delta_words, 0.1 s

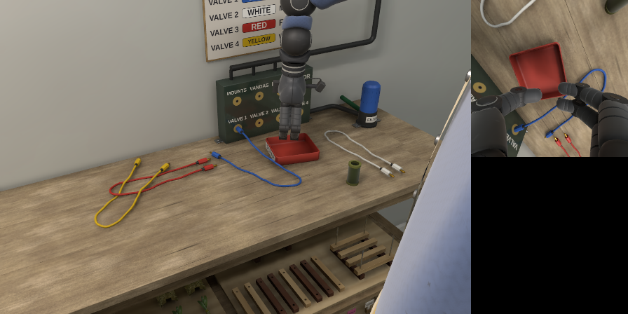R 132 565 1064, -3 100 7, -10 6 -99, 25, tips 0 -24 159, 15 23 160, -15 23 160. Camera 650, -1 52 86, 100 3 0

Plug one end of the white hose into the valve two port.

R right 43 down 2 near 14 tipnear 1 ccw 22 tipright 2 close 1t500500500i500500500m500500500
